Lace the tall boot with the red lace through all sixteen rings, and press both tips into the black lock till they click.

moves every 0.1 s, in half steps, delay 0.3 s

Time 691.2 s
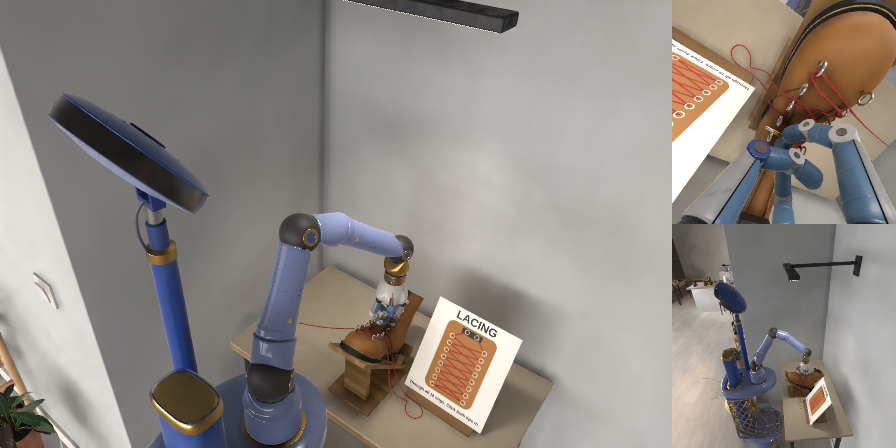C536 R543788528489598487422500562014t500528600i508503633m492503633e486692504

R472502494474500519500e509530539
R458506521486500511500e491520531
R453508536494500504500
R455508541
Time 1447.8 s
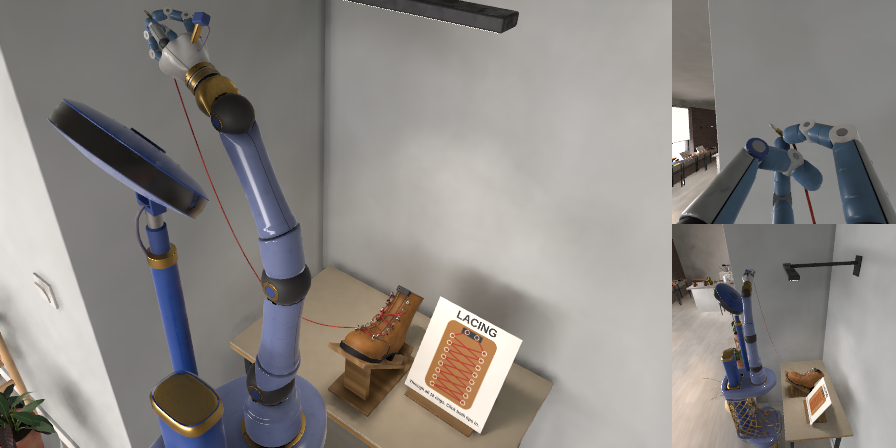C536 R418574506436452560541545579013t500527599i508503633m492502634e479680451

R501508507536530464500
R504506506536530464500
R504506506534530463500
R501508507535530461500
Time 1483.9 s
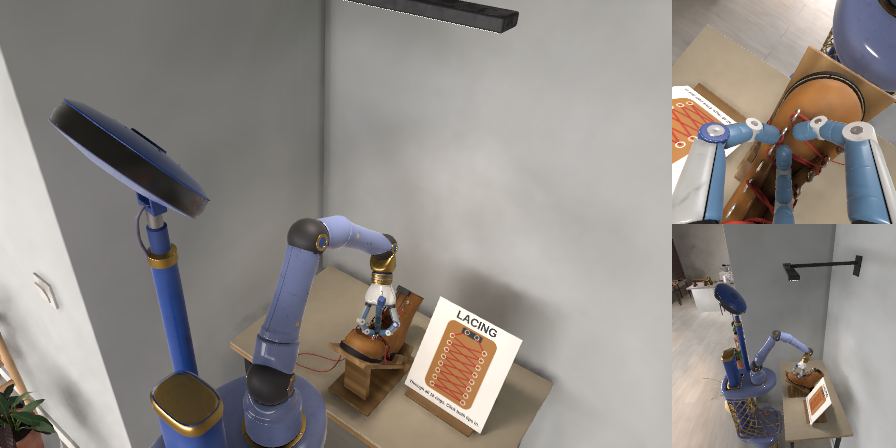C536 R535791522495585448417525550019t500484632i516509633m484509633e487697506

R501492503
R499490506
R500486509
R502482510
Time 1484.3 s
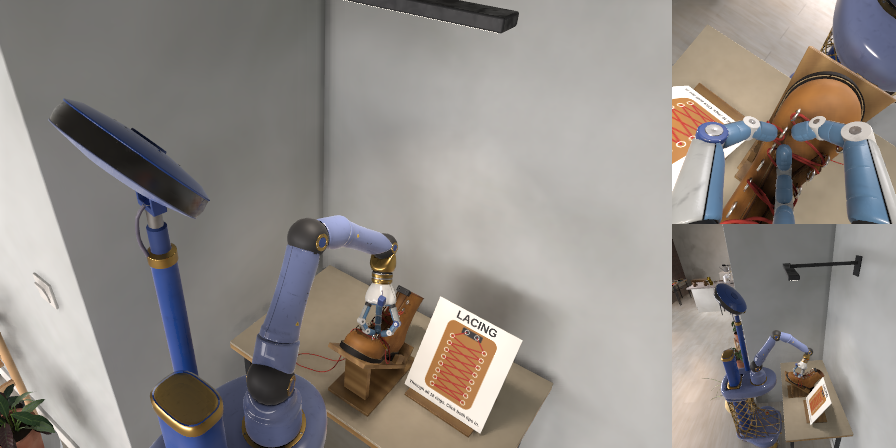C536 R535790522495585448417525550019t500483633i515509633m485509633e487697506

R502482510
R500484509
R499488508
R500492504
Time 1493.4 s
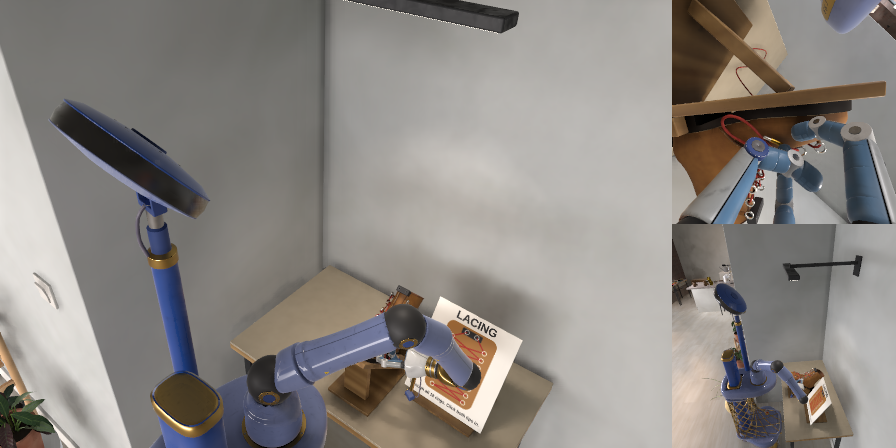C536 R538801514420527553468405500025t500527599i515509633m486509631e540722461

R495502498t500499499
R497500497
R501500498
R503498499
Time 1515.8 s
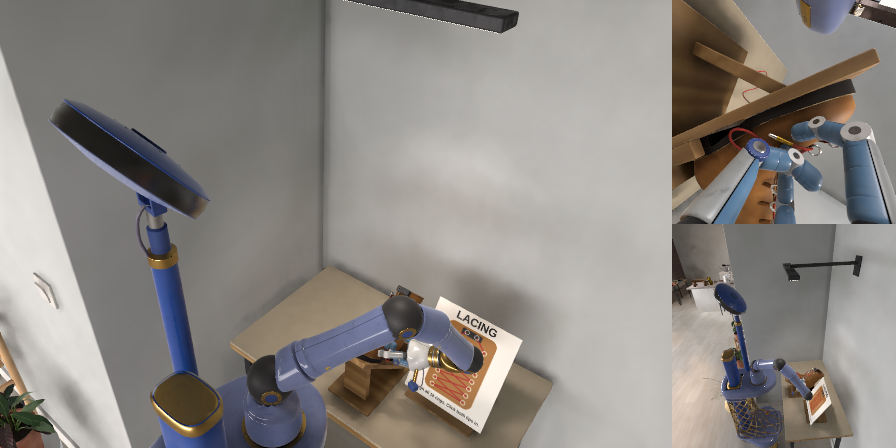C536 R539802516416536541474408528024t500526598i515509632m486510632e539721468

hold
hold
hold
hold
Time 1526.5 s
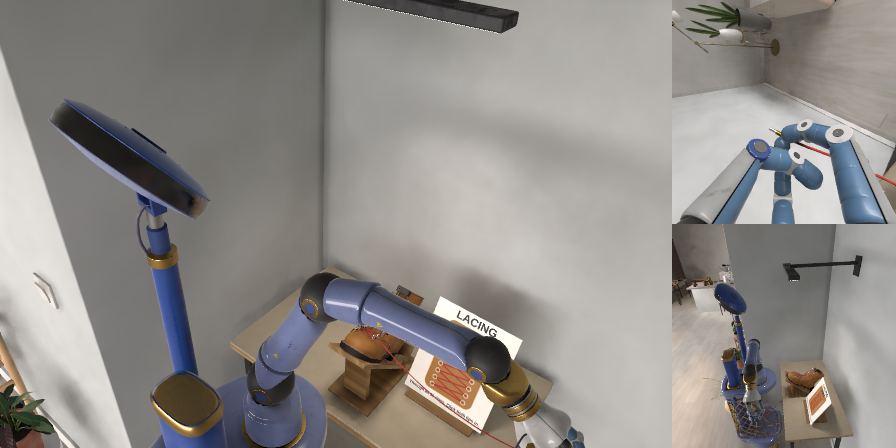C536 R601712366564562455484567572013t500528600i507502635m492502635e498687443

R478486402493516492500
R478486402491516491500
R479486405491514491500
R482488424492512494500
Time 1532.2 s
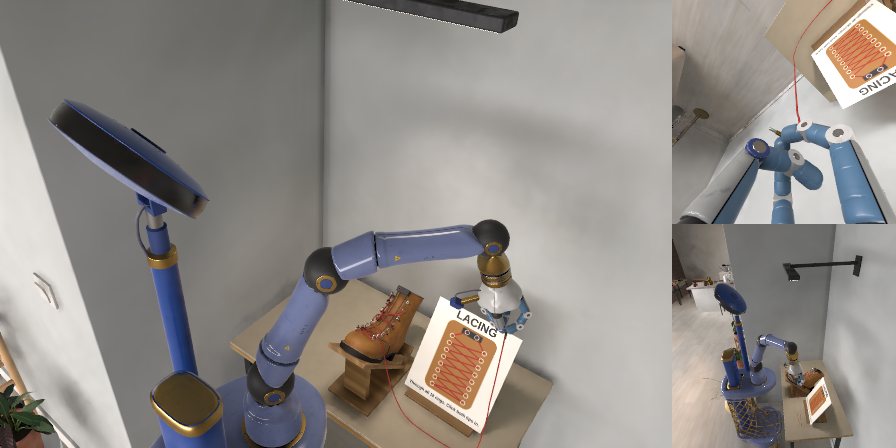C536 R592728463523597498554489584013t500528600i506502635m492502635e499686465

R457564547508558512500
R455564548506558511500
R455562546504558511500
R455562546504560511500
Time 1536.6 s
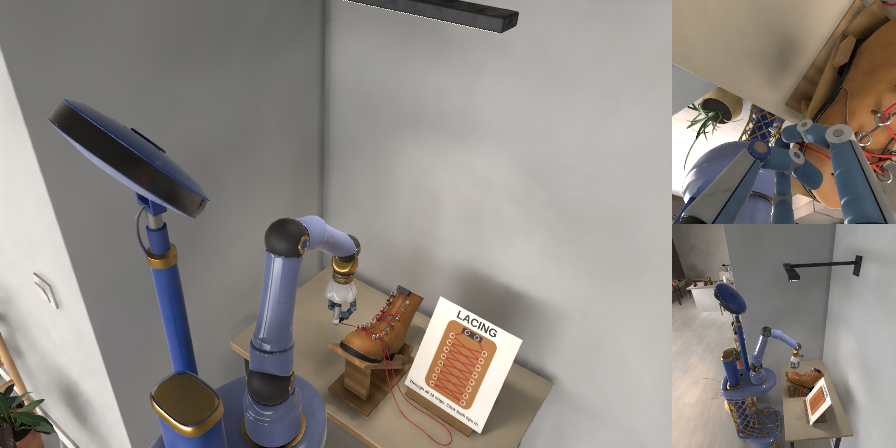C536 R503796540497600496578500438013t500528600i506502635m492502635e474684487

R414514554
R415512552
R416514554
R417514553
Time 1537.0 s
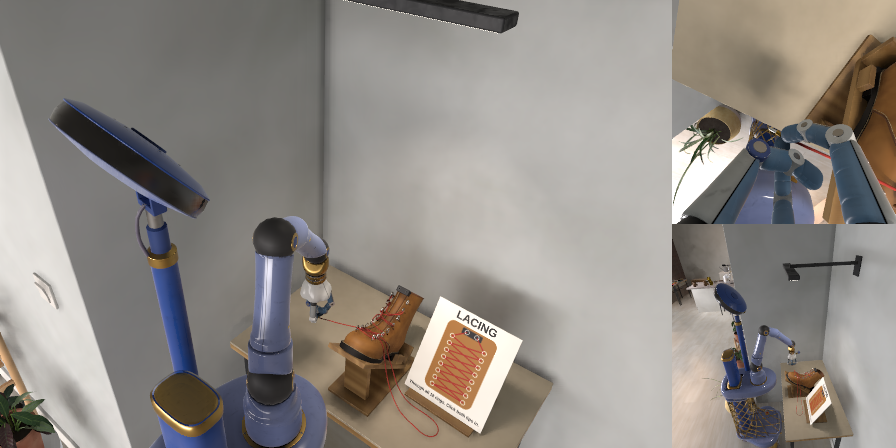C536 R486800551501600501578500438013t500528600i506502635m492502635e469685490

R421514550t500500501
R435510541i495499497
R454506530t500499499
R476502515t500499499
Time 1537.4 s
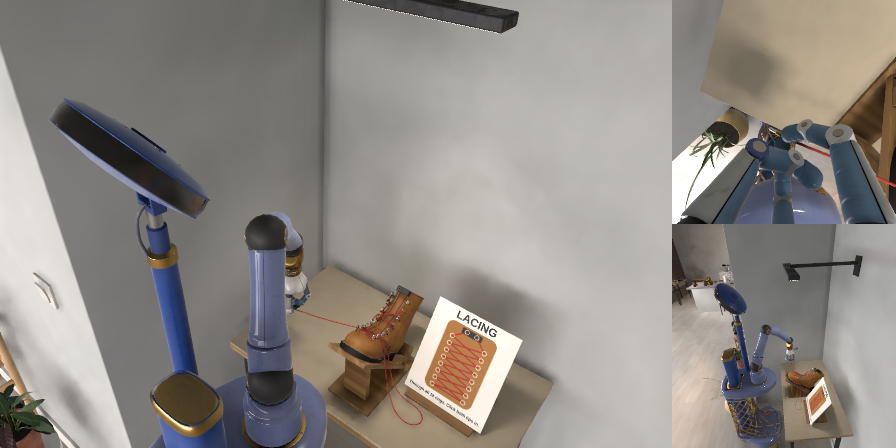C536 R466803563501600500578500438013t500528600i506502635m492502635e463689499

hold
hold
hold
hold
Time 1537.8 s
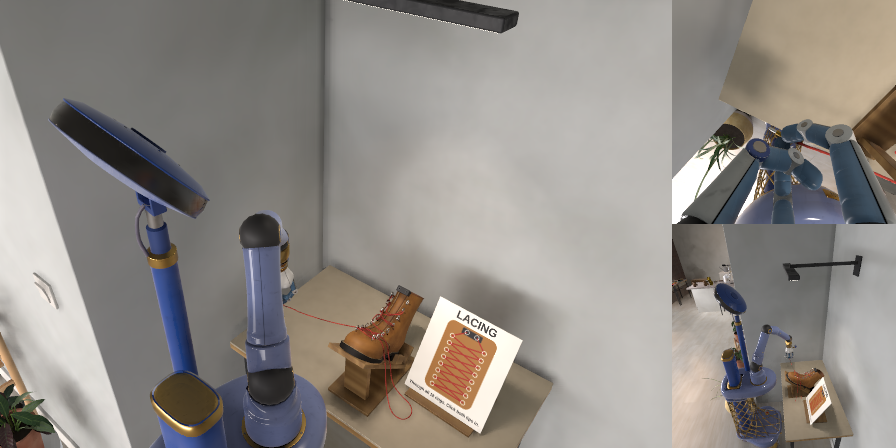C536 R462804566500600501578500438012t500527599i507502635m492502635e460691502

hold
R518488490497500503500
R536474479493500506500
R556462468492500507500
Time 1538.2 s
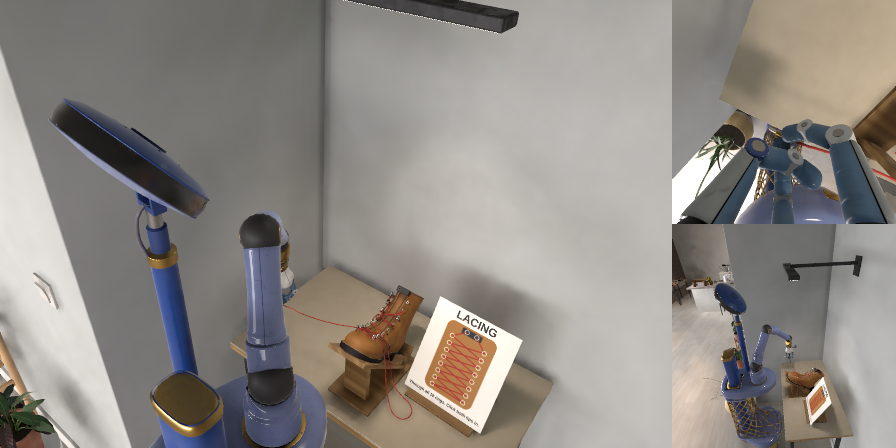C536 R462804566500600501578500438012t500527599i507502635m492502635e460691502

R566454461490500508500
R569450459488500508500
R571450459487500509500
R571450459487500509500
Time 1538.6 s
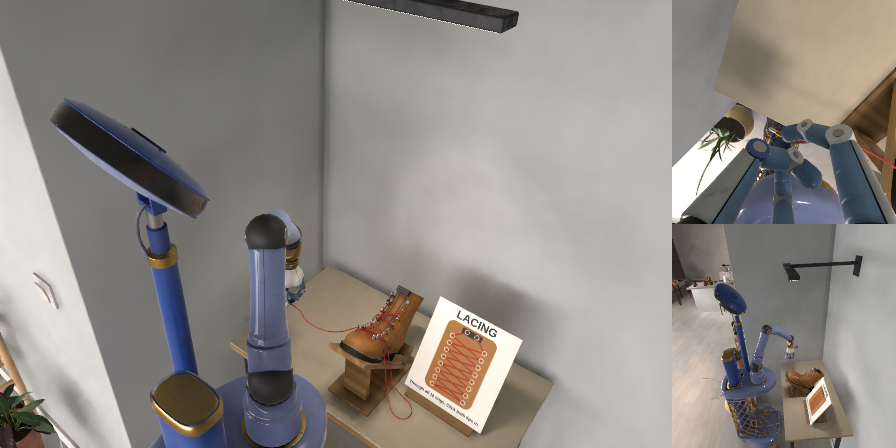C536 R472796559495600496578501438012t500527599i507502635m492502635e466688496

R573450460487500509500
R572450458485500509500
R573454458485500509500
R576472457481498513500
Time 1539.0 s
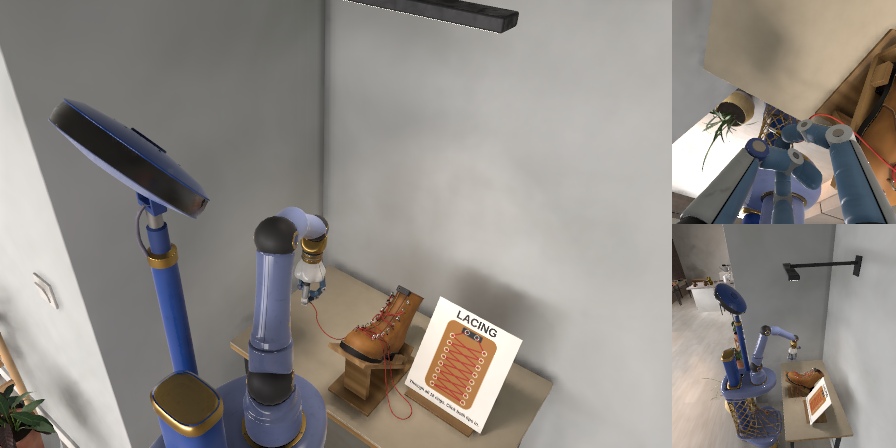C536 R489784549488598486578501438012t500527599i507502635m492503635e471686491

R581494455474498519500
R581516455468500523500
R576528457468500523500
R566528460477500516500
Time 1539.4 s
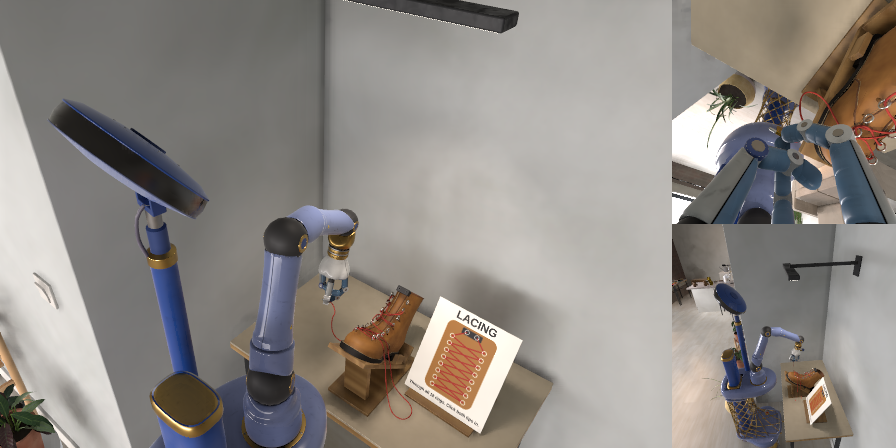C536 R503779541479594474578501438012t500527599i507502635m492503635e478688494

R555520461490500508500
R549512460
R548510462
R545512472504500495500
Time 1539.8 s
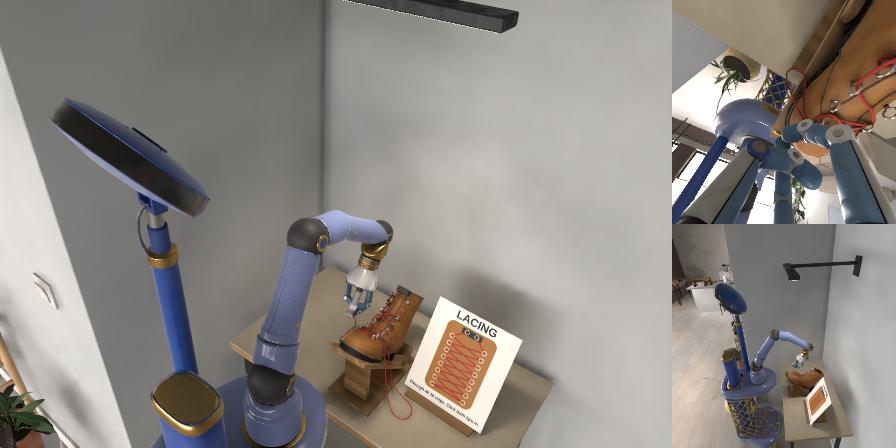C536 R518784530467585460578501438012t500527599i507502635m492503635e488695503

R542514484508500493500
R538516504511500490500
R534520517516500490500
R526520520519502491500
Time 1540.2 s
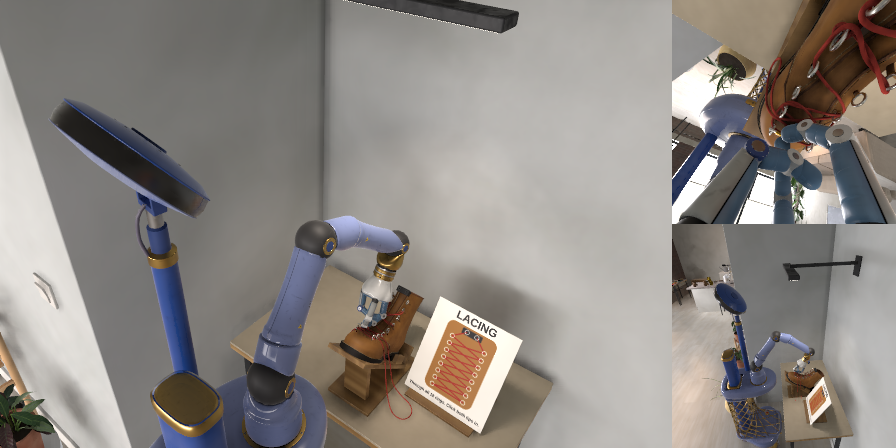C536 R527787526469587462578501438012t500527599i507502635m492503635e492696502

R516518518522504495500
R508516512520504496500
R501516507512502497500
R498510504
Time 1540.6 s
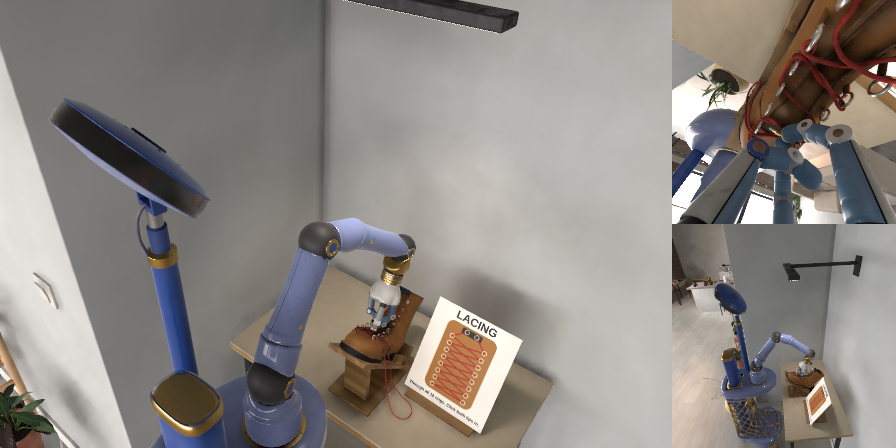C536 R533791530473593474577505437012t500527599i507502635m492503635e494696501

hold
hold
hold
R496504498
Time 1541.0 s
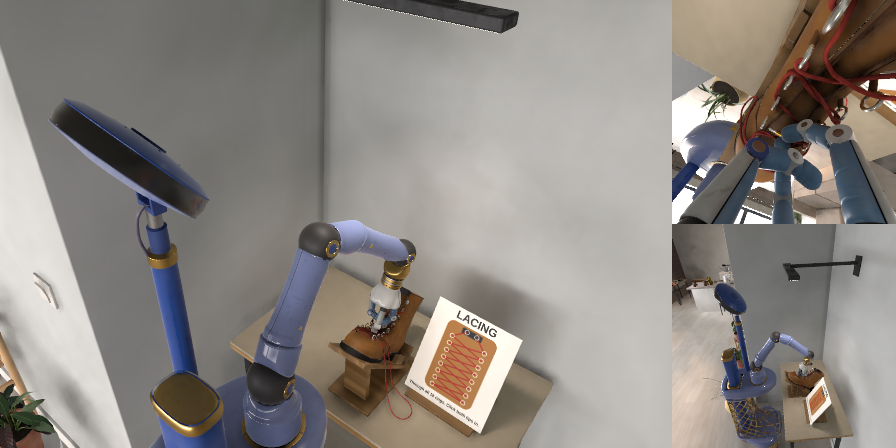C536 R533794531474594480577507436012t500527599i507502635m492503635e494695500

R494508499
R493506501
R493504501
hold
hold
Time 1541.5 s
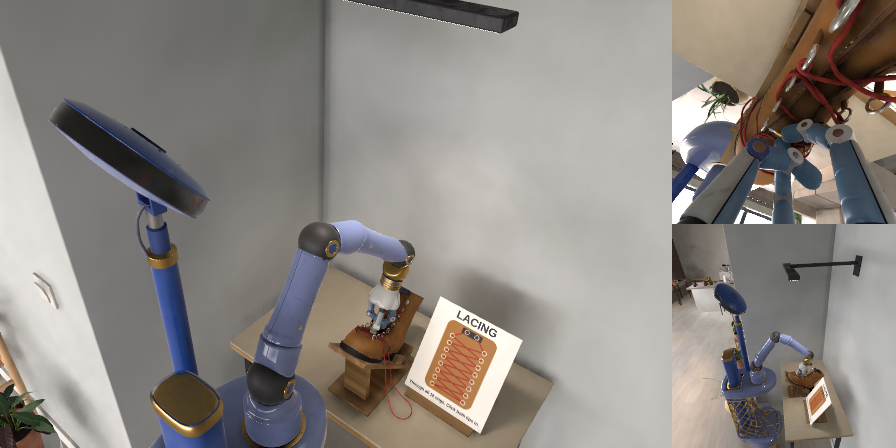C536 R532794531474594479577507436012t500527599i507502635m492503635e493695500

hold
hold
hold
hold
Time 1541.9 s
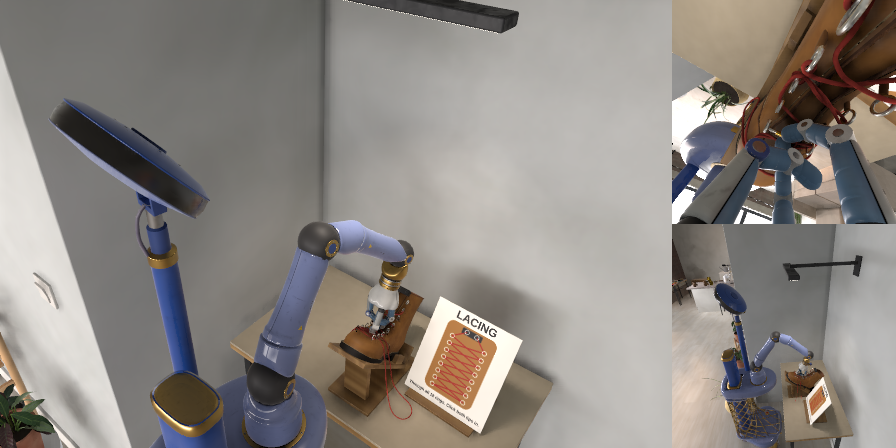C536 R532795531474594479577507436012t500527599i507502635m492503635e493695500

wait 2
R501504498
R501506498
R498506499
R495504502
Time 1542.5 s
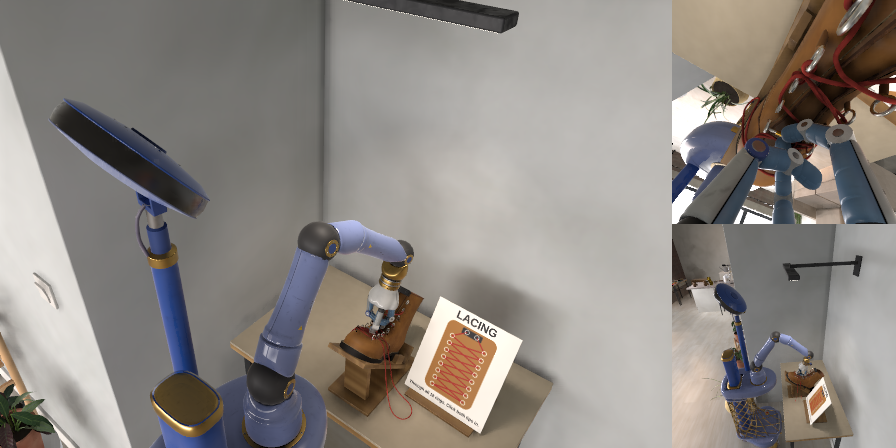C536 R532795531474594479577507436012t500527599i507502635m492503635e493695500

R494504504
R494504504
R494502504
R492504503
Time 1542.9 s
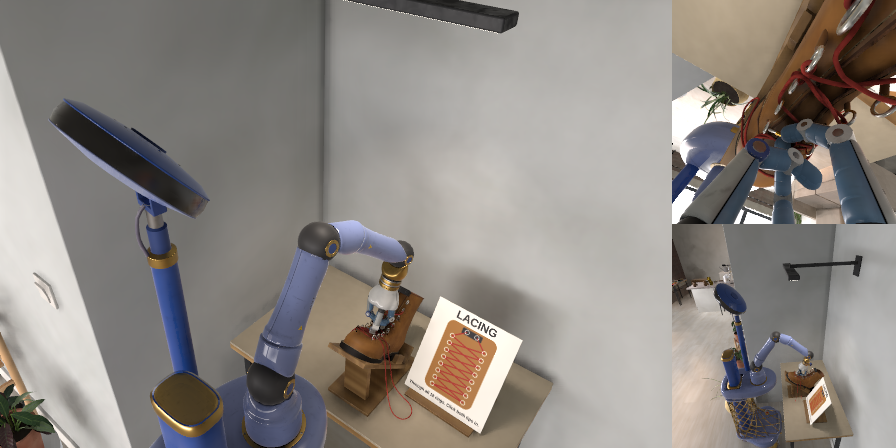C536 R532795531474594479577507436012t500527599i507501635m492503635e493695500

R491504505
R489502504
R489502506
R490500508
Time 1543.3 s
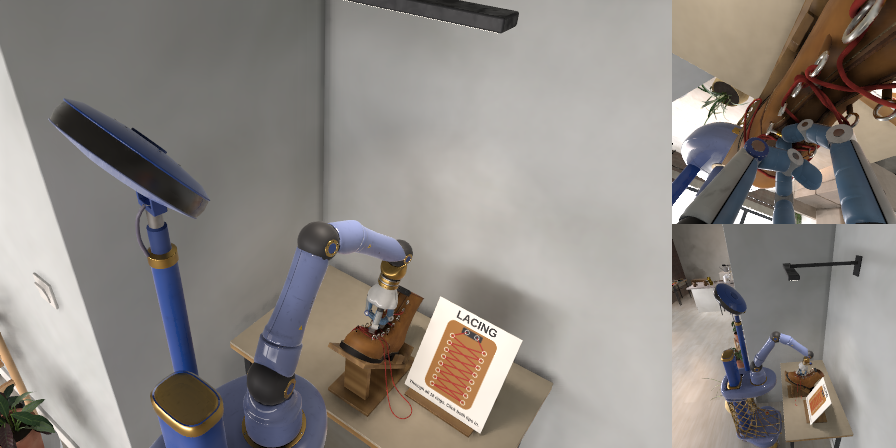C536 R531795532475594479577507436013t500527599i507503635m493505635e493695500

R490498508
R492496507
R496496505
R496496505
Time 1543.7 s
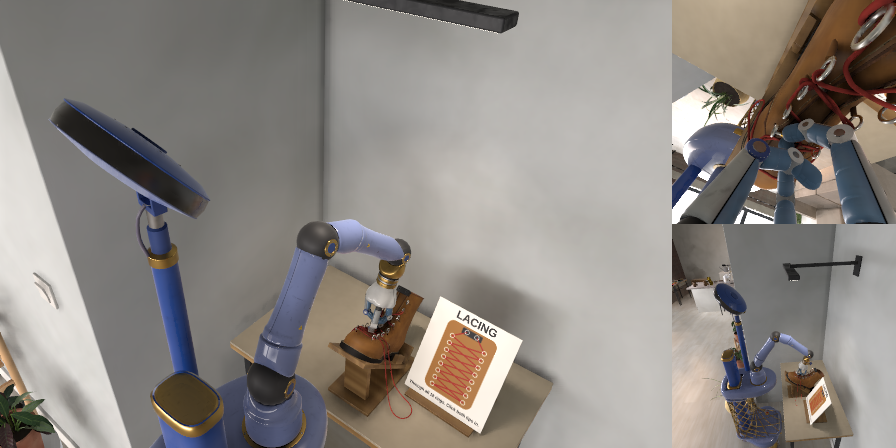C536 R529795533474594479577507436013t500527599i507501635m493505635e492695501

R496496505
hold
hold
hold
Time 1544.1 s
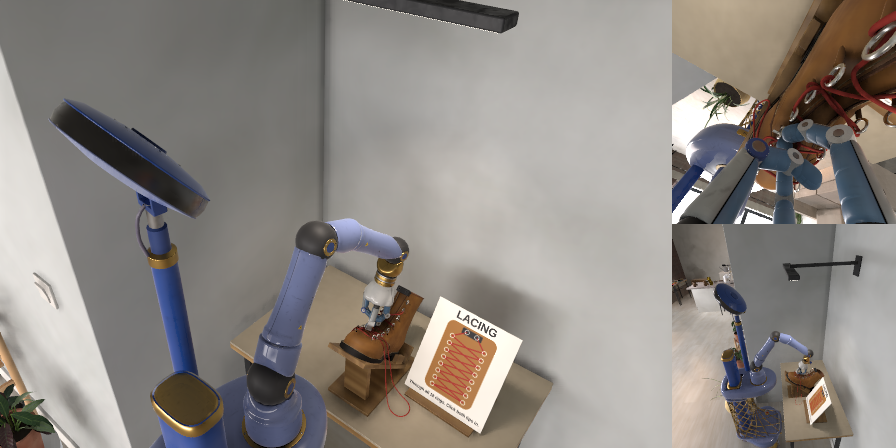C536 R528794534474594479577507436013t500527599i507504636m492505636e492695501

hold
hold
hold
hold
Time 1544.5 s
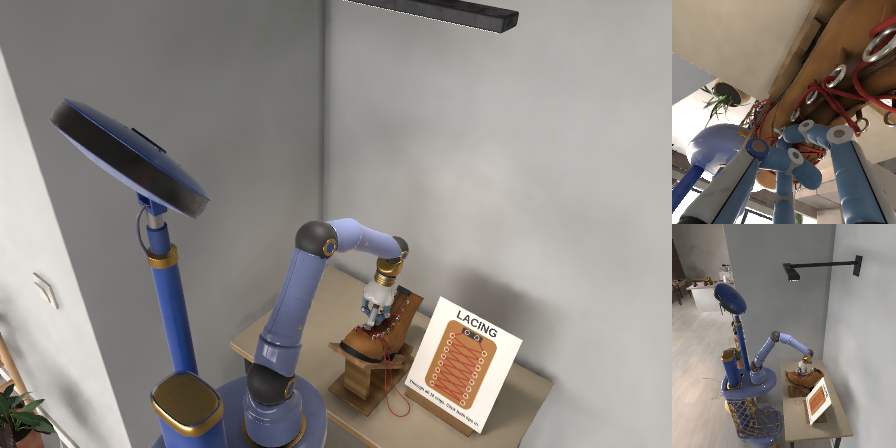C536 R528794534474594479577507436013t500527599i507504636m492505636e492695501

hold
hold
hold
hold
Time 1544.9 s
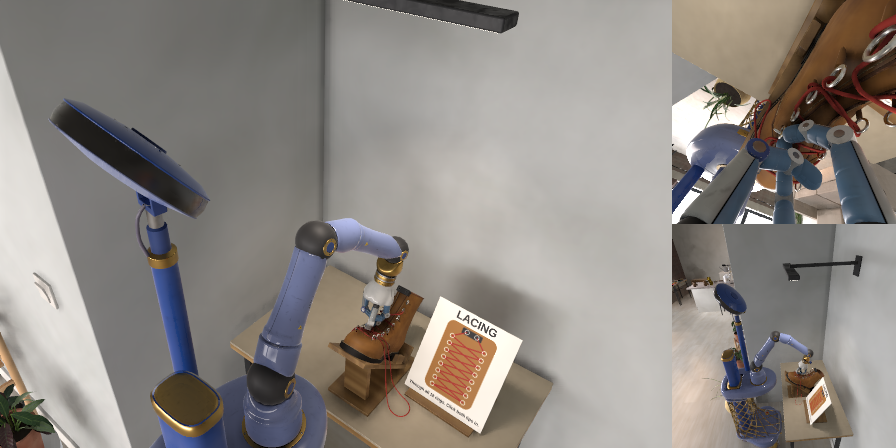C536 R528794534474594479577507436013t500527599i507504636m492505636e492695501

hold
hold
Ri496498497m503498498
Ri499499499m501500499
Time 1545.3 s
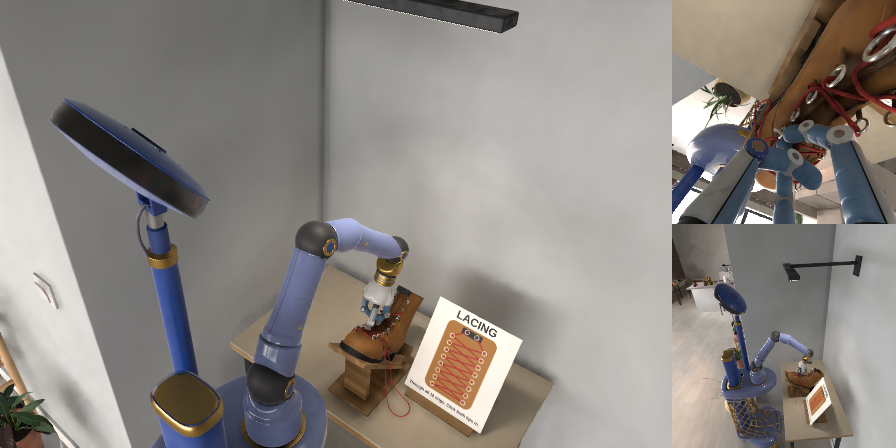C536 R528794534474594480577507436013t500527599i507504636m492505636e492695501

Ri501500500m499500500
Rt500499501i502501500m499501500
R499498502t500497502i502501500m498501500
R501494503t500497502i503501500m498502500
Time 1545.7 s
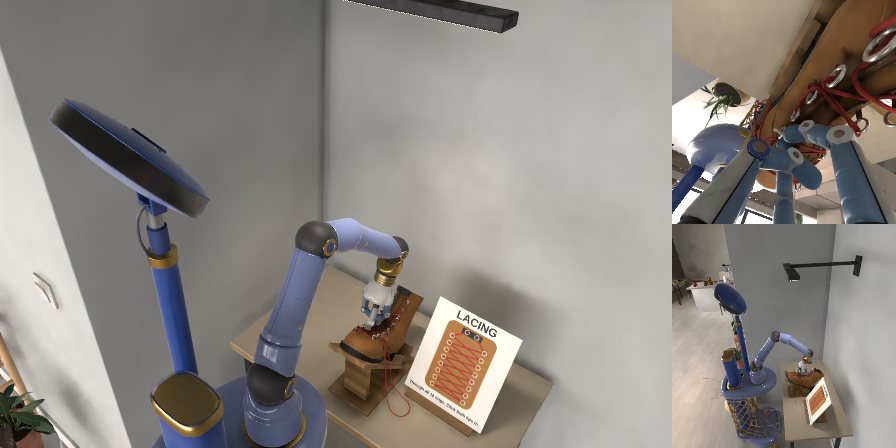C536 R528794534474594480577507436014t500527599i507505636m491505636e492695501

R504488502t500486513i505501498m496502498
R505484502t500472524i509503497m493504498
R505482502t500469525m493503498
R505480504t500477516i504502498m496502498
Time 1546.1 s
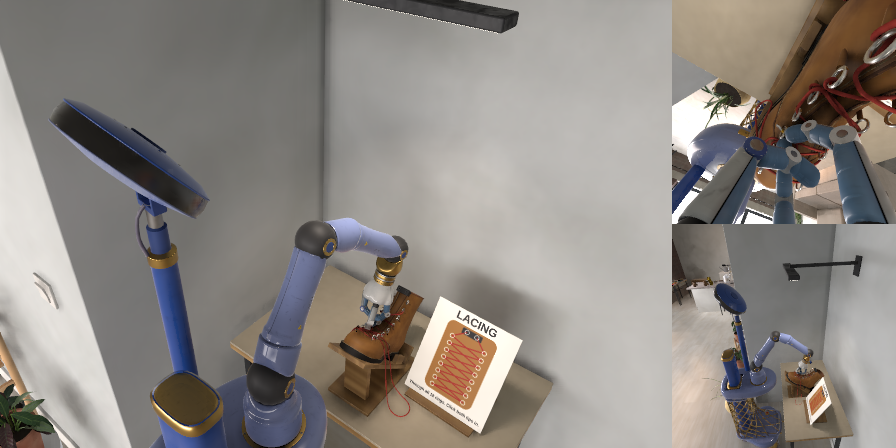C536 R528793535474594480577507436016t500524601i509507636m490506636e491694500

R505480504t500483510m500500499
R505484504t500489505
R504492502t500492504
hold
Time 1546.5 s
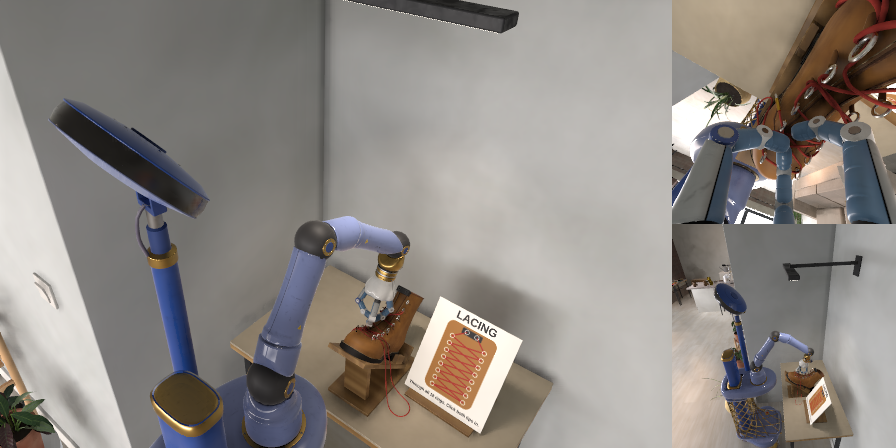C536 R529789535474594480577507436014t500493628i516509633m484509633e491694500

hold
hold
R492500503501498483500
R484502506499494462500
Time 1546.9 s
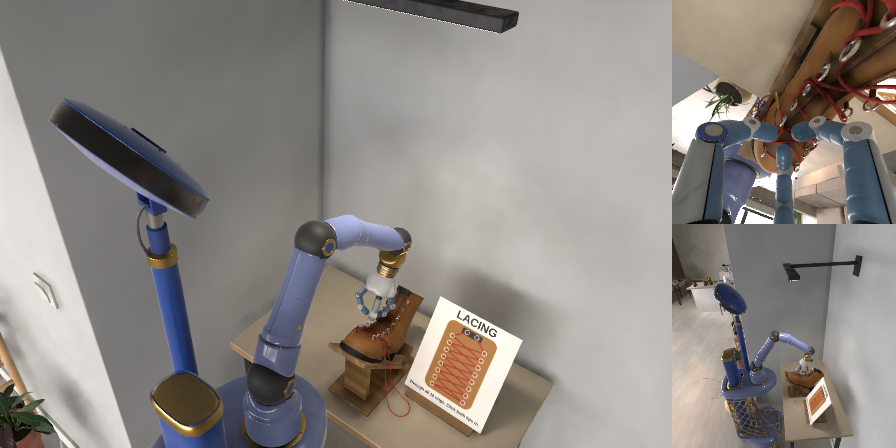C536 R530787536474594480577507436019t500483633i516509632m485509633e491694500

R473502506497488444500
R468506508496486430500
R469508510496484421500
R470512513494484421500
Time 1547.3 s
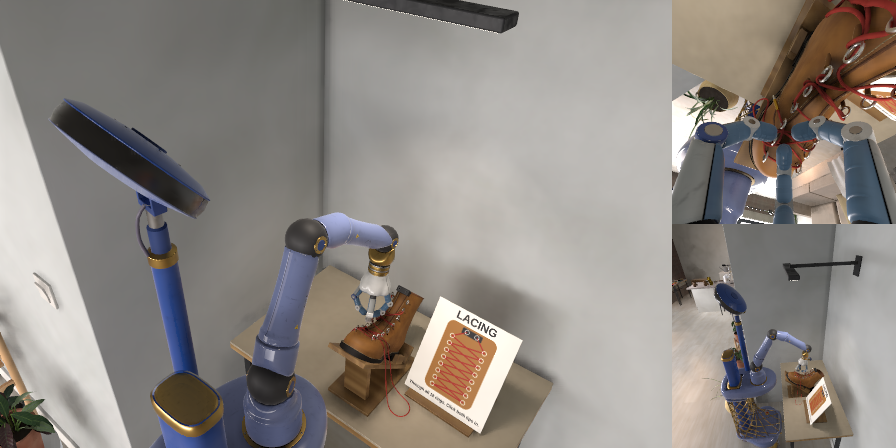C536 R527788537505597478578482440019t500483633i516509632m485509633e482689496

R473520516478492431500
R478530521461504441500
R486538522449514447500
R491542520444518453500
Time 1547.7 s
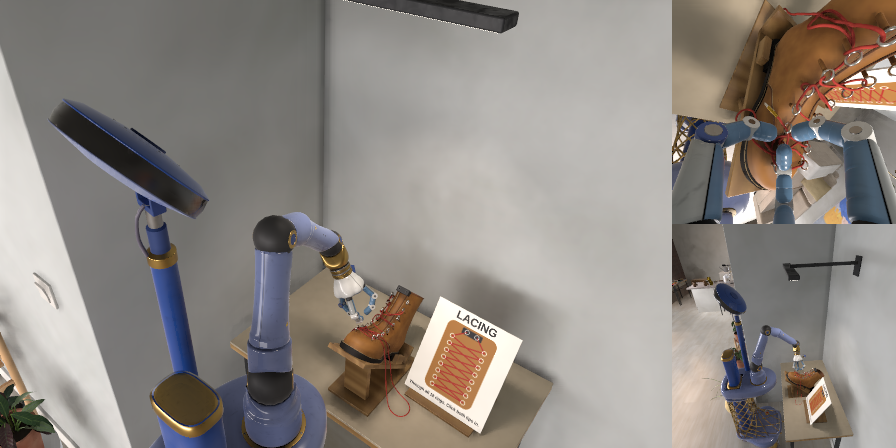C536 R523791539549583473565444449019t500483633i516509632m485509633e466689498

R493536515453516463500
R496526509469510475500
R497512501484506486500
hold
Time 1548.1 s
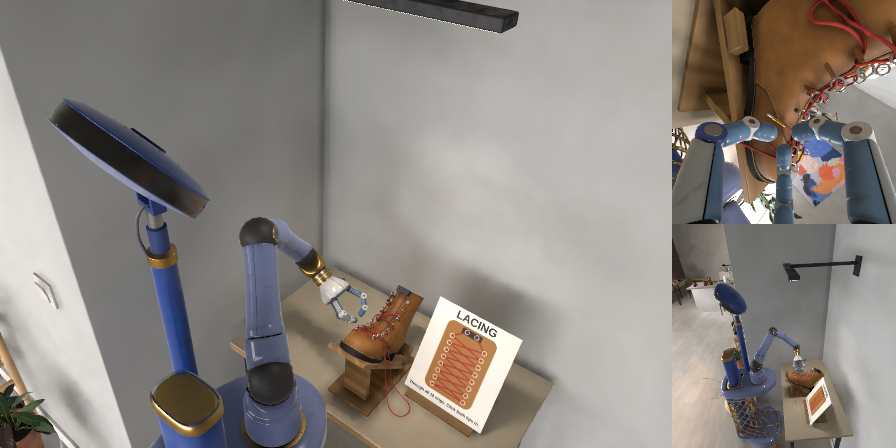C536 R521798542567544440534410472019t500483633i516509632m485509633e455712525

hold
hold
R500500500t500504504
Rt500505502
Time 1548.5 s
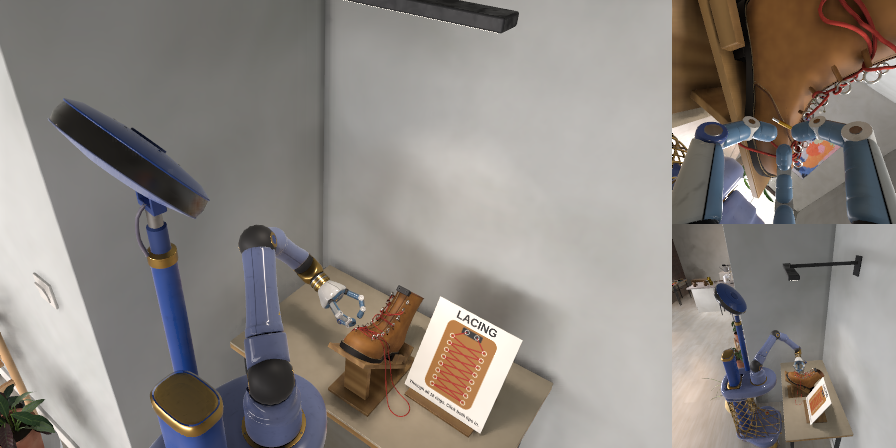C536 R521799542567539437530408476019t500483633i516509632m485509633e454718529

Rt500510495
Rt500510495
Rt500510495
Rt500510494
Rt500509494
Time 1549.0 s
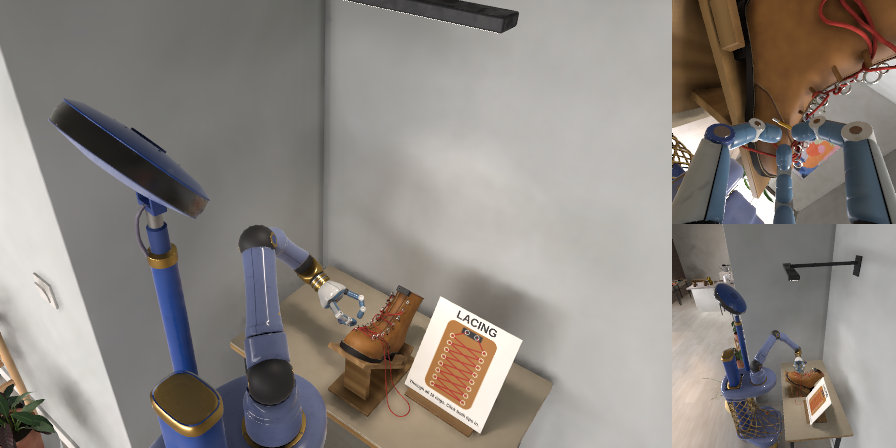C536 R521799542567539437530408476012t500493630i516509632m485509633e454718529

Rt500509494
Rt500509493
Rt500508493
Rt500508493
